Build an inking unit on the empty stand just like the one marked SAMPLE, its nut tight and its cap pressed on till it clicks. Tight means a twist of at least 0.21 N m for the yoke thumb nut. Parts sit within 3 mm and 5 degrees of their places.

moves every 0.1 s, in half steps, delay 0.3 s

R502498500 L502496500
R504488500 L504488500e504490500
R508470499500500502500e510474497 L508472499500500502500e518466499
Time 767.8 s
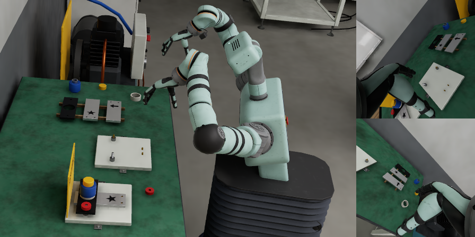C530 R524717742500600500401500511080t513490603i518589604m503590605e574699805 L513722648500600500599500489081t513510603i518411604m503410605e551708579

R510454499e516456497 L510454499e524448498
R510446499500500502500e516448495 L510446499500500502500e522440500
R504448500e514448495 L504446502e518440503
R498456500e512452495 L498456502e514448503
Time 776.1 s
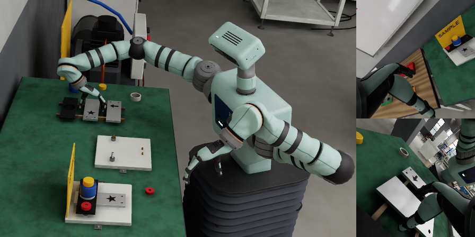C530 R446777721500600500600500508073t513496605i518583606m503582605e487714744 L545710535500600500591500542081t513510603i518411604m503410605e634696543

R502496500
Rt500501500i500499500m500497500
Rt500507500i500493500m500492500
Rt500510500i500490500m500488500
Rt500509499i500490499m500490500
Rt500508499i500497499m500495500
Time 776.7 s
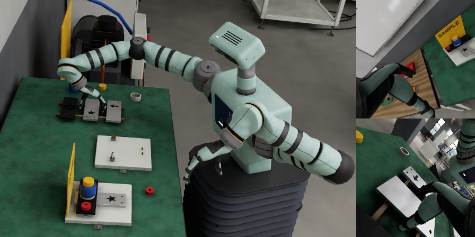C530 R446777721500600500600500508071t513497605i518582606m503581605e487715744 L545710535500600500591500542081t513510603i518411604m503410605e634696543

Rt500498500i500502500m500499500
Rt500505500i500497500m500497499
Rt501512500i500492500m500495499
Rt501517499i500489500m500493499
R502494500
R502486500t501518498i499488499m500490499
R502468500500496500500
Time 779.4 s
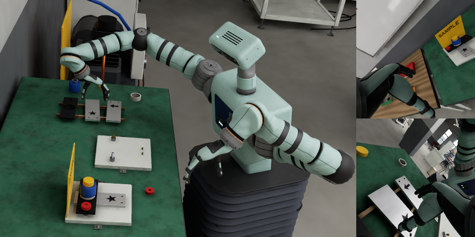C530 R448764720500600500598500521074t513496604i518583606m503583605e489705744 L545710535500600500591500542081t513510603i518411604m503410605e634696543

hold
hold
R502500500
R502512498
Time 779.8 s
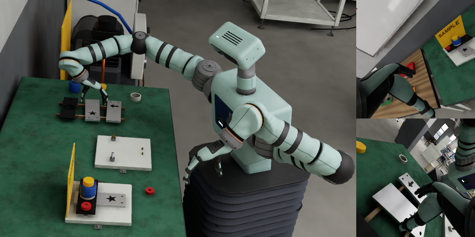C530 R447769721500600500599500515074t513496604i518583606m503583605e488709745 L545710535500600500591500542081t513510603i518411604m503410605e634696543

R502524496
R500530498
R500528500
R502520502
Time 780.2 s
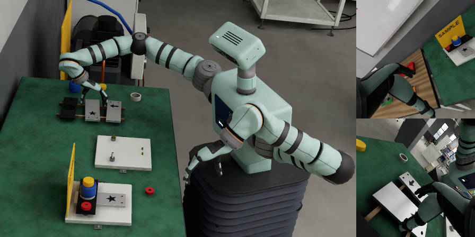C530 R447771721500600500599500515074t513496604i518583606m503583605e488710744 L545710535500600500591500542081t513510603i518411604m503410605e634696543

R504510502
R504502500
R502498500
hold
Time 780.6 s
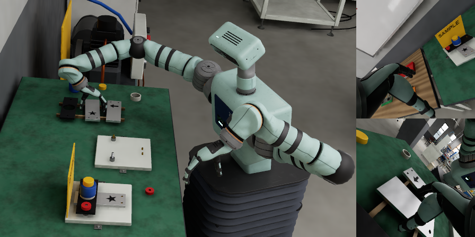C530 R447777721500600500599500515074t513496604i518583606m503583605e487713744 L545710535500600500591500542081t513510603i518411604m503410605e634696543

hold
Rt500503500i500499500m500497500
Rt500509500i500493500m500492500
Rt500512500i500489500m500488500
Rt500510500i500490500m500489500
Rt500504500i500497500m500495500
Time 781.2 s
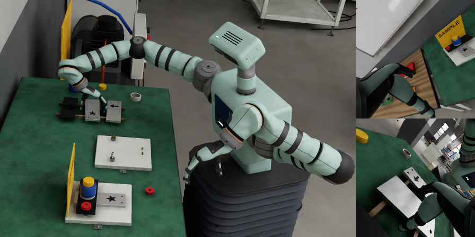C530 R447777721500600500599500515071t513498605i518582606m503581605e487714744 L545710535500600500591500542081t513510603i518411604m503410605e634696543

Rt500503500i500501500m500499500
Rt500510500i500496500m500497500
Rt501517499i499491500m500495499
Rt501518499i499489500m500493499
R502494500t501518498i499489499m500492499
R502486500i500489499
R504468500498498500500
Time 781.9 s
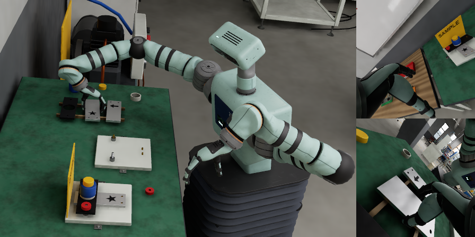C530 R447777721500600500599500515053t513507605i518573606m503574605e487714744 L545710535500600500591500542081t513510603i518411604m503410605e634696543

R506448498498494502500
R516434479500478502500
R531426455502462500500
R543440434502452500500
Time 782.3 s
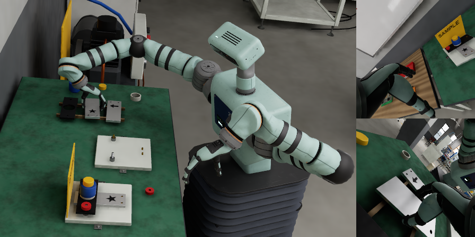C530 R447775720500600499599500516053t513507605i518573606m503573605e487712744 L544710535500600500591500542081t513510603i518411604m503410605e634696543

R550462420500450498500
R554480416500450498500
R554488416500450498500
R554494416500450500500
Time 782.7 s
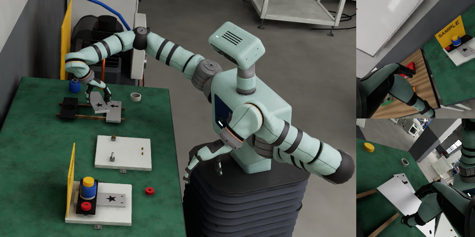C530 R453762710499600500590501544053t514507605i518573605m503573605e488703742 L545710535500600500591500542081t513510603i518411604m503410605e635696543

R554494416498450500500
R554492416498450498500
R554492416500450498500t499518498
R554494416500450500500
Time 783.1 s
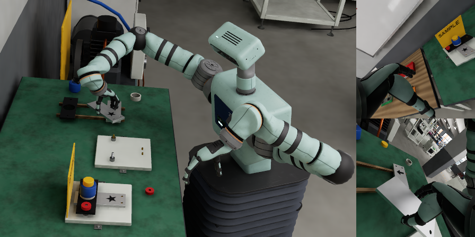C530 R464761691499600500566501575053t514507605i518573605m503573605e486700734 L545710535500600500591500542081t513510603i518411604m503410605e634696543

R554496416498452500500e494504420
R552502418498452498500e498506420
R548510424500452498500
R540524441500458500500
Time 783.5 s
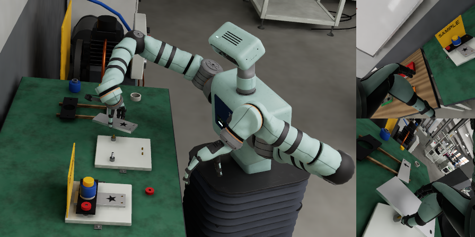C530 R476761672500600500533500594053t513507605i518573605m503573605e484698719 L545710535500600500591500542081t513510603i518411604m503410605e634696543

R527532460498466500500
R515532481498478500500
R506524498498490500500
R500510504
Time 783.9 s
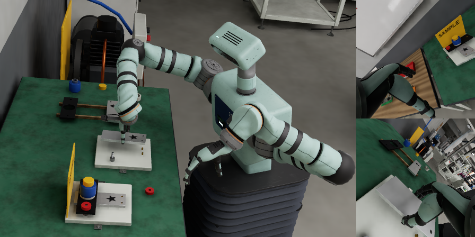C530 R484765657500600501503499600053t512507605i518572605m503573605e484699702 L545710534500600500591500542081t513510603i518411604m503410605e635696543

hold
hold
R502492502
hold
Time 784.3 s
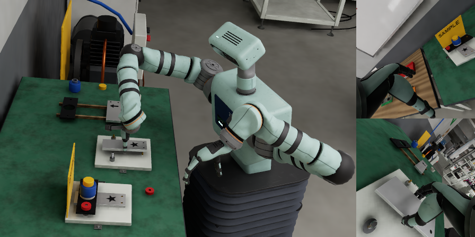C530 R486772654500600500492500600053t512507605i518572605m503573605e484703699 L545710535500600500591500542081t513510603i518411604m503410605e634696543

hold
hold
R500492506
hold
Rt502518498
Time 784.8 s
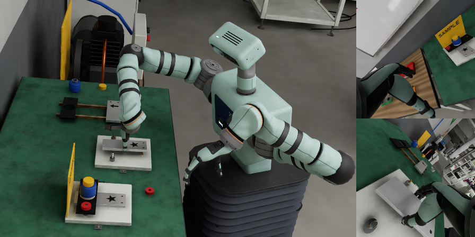C530 R486771654500600500492500600053t512507605i518572605m503573605e484703699 L545710534500600500591500542081t513510603i518411604m503410605e635696543

hold
hold
R502498502
R502502500500502500500
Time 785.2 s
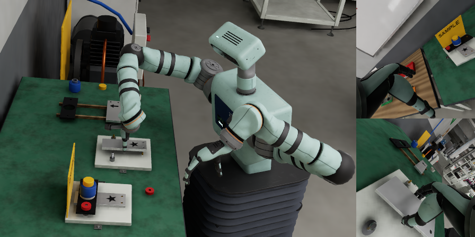C530 R486771655500600500492500600053t513507605i518572605m503573605e484703699 L545710535500600500591500542081t513510603i518411604m503410605e635696543

R500502502
R500500502
R502500502
R502502502
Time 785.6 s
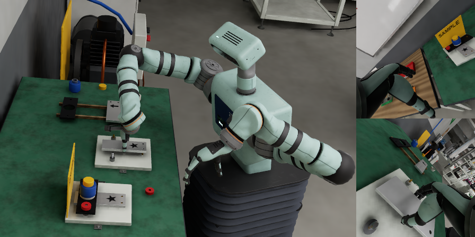C530 R486772654500600500493500600053t513507605i518572605m503573605e484704699 L545710534500600500591500542081t513510603i518411604m503410605e635696543

R502504504
R502506504
R502504502
hold
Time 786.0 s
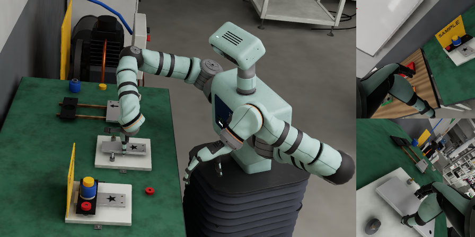C530 R486774654500600500493500600053t513507605i518572605m503573605e484705698 L545710534500600500591500542081t513510603i518411604m503410605e635696543

hold
R502500502t500509499i500495500m500496499
Rt499500500i499500500m500499500
Rt500499500i500501500m500501500
Rt500499500i500502500m500502500
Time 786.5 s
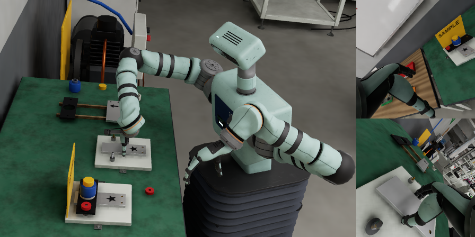C530 R486776654500600500493500600053t513507605i518573605m503573605e483706698 L545710535500600500591500542081t513510603i518411604m503410605e635696543

Rt500498500i500502500m500503500
Rt500497500i500502500m500503500
R500498504t500490500i500509500m500509501
Rt500489499i500510499m500510500
Rt500493499i500505499m500510500
Rt500498500
